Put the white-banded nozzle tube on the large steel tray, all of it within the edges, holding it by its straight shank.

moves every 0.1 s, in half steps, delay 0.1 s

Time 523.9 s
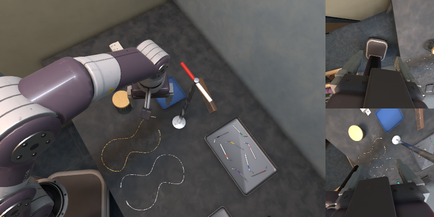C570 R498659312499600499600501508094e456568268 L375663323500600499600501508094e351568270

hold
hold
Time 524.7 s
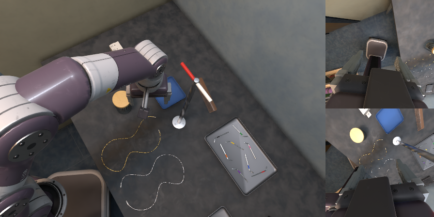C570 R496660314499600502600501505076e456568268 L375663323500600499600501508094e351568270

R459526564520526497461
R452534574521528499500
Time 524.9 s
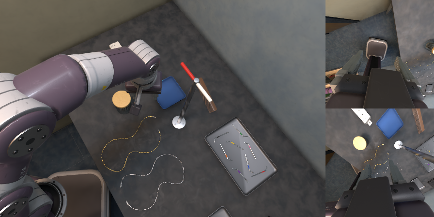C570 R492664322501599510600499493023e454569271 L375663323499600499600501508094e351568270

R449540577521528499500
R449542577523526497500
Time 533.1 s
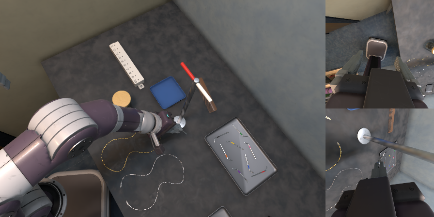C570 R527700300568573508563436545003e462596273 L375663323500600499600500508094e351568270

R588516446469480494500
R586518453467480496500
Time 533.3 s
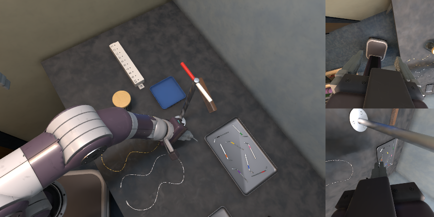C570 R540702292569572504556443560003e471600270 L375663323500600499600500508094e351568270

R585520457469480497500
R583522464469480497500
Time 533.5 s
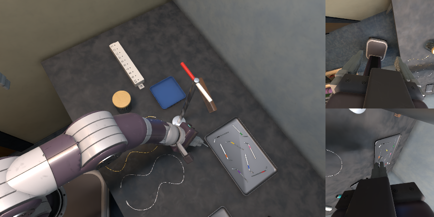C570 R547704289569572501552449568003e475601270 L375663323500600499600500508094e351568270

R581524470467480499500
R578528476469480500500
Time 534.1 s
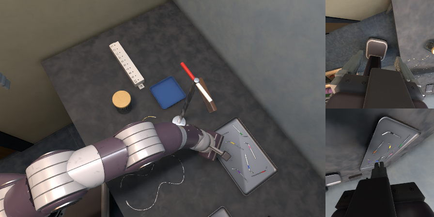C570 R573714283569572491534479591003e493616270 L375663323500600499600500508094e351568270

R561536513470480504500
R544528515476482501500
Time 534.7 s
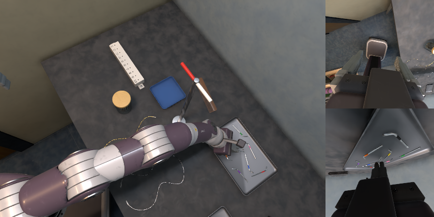C570 R586723287569571485520501598003e500634273 L375663323500600499600501508094e351568270

R499498499
hold
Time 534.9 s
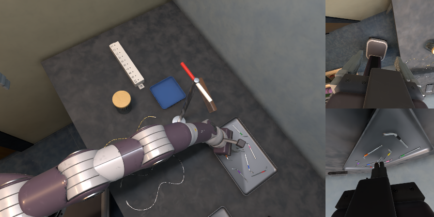C570 R586723287569571486520500598003e500634273 L374663323500600499600501508094e351568270

R499500499
R496506501
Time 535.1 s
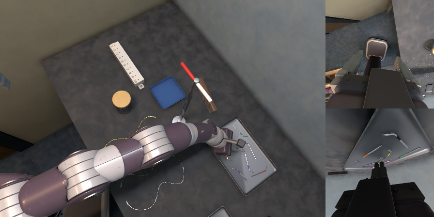C570 R586723287569571485520500598003e500635273 L375663323500600499600501508094e351568270

R494514503
R494516503
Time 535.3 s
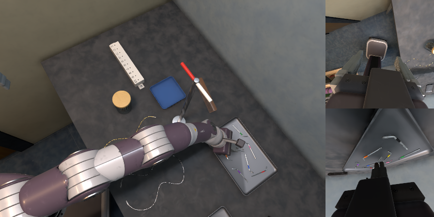C570 R585725287569571485520500598003e500636274 L375663323500600499600501508094e351568270

R496514501501498501500
R497510500
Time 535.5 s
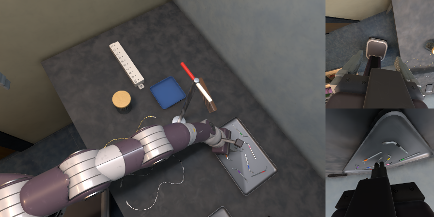C570 R585727288569571486520500598003e499637274 L375663323500600499600501508094e351568270

R499506499
R497502497
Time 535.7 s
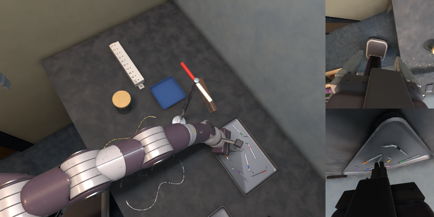C570 R585728288568572486520500598003e500638274 L375663323500600499600501508094e351568270

hold
hold
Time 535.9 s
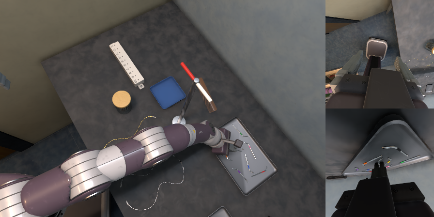C570 R585728288569572486519500598003e500639274 L375663323500600499600501508094e351568270

hold
hold
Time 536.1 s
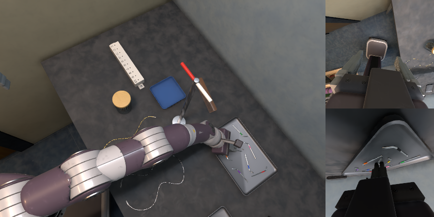C570 R585728288569572486519500598003e500639274 L375663323500600499600501508094e351568270

R496496499
hold
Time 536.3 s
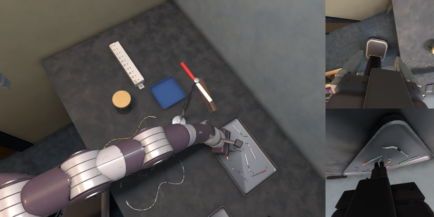C570 R585728288569572486519500598003e500639274 L375663323500600499600501508094e351568270

hold
hold
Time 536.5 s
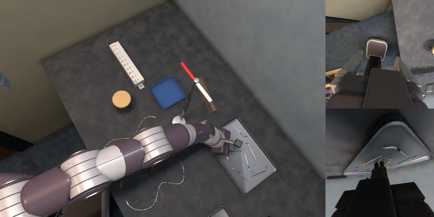C570 R585728288569572486519500598003e499639274 L375663323500600499600501508094e351568270

R497498497501500499513
hold
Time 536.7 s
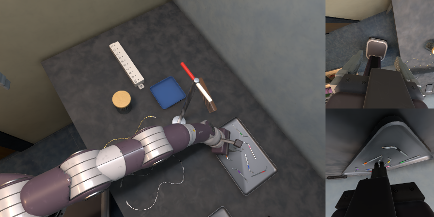C570 R585728288569571486519500598005e499639274 L375663323500600499600501508094e351568270

hold
hold
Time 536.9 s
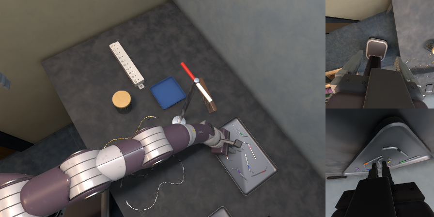C570 R585728288569571487519500598016e499639274 L375663323500600499600501508094e351568270

R499494499
R497486497
R494470497
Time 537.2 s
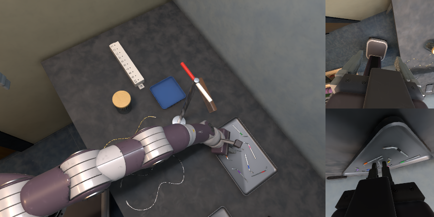C570 R585728288569571487519500598016e499639274 L375663323500600499600501508094e351568270

R489448500
R479432501
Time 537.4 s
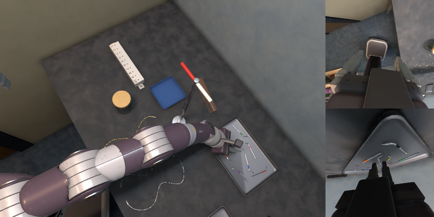C570 R585725288569571487520499598016e499636274 L375663323499600499600501508094e351568270

R465422504
R456422507
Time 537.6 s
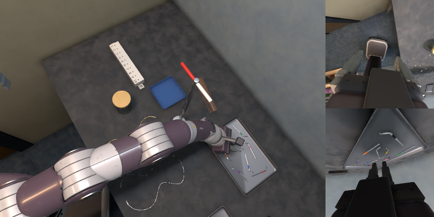C570 R582716288569571487519499598016e497623274 L375663323499600499600501508094e351568270

R458434506
R466454503
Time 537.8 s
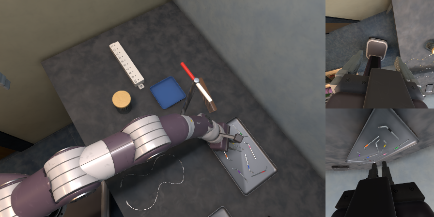C570 R578710289569571487519499598016e496618275 L375663323499600499600501508094e351568270

R480476500499502501500
hold
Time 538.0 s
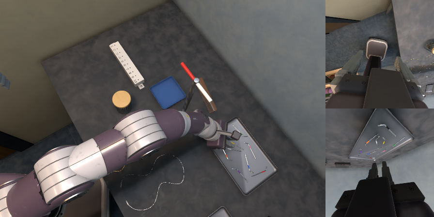C570 R575704290569571487519499598016e493612275 L374663323500600499600501508094e351568270

hold
hold
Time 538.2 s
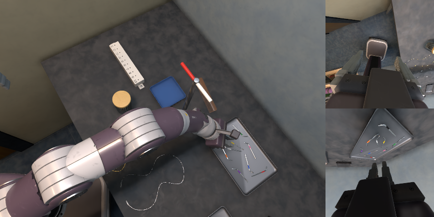C570 R574704290569571486520500598016e493611275 L375663323499600499600501508094e351568270

hold
hold
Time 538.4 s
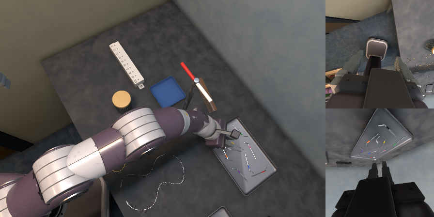C570 R574704290569571486520500598016e493611275 L375663323499600499600501508094e351568270

hold
hold
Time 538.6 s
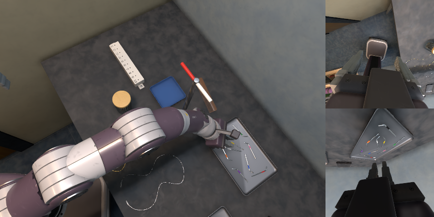C570 R574704290569571486520500598016e493611275 L375663323500600499600501508094e351568270

hold
hold
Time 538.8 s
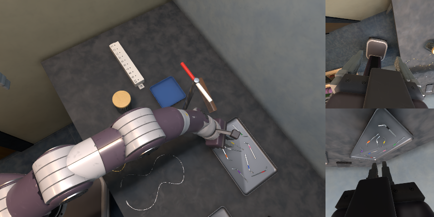C570 R574704290569571486520500598016e493611275 L375663323500600499600501508094e351568270

hold
hold
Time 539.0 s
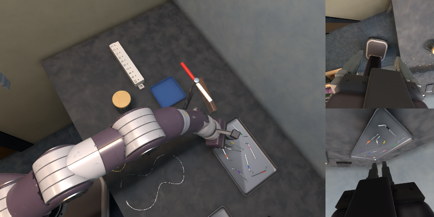C570 R574704290569571486520500598016e493611275 L375663323500600499600501508094e351568270

hold
hold
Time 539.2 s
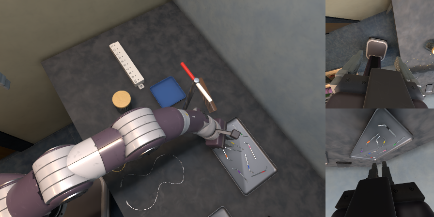C570 R574704290569571486520500598016e493611275 L375663323500600499600501508094e351568270

done
